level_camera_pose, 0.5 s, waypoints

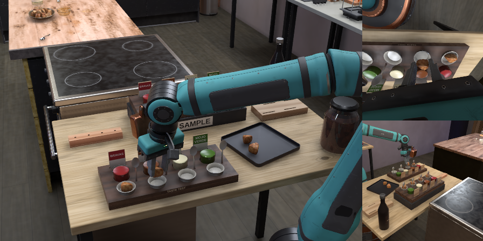R -65 692 951, -11 98 17, -83 0 -56, 31. Camera 1587, 0 50 87, 100 0 0
R484673488489598517417500444031

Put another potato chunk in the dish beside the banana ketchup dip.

R484680488489598517417500444030
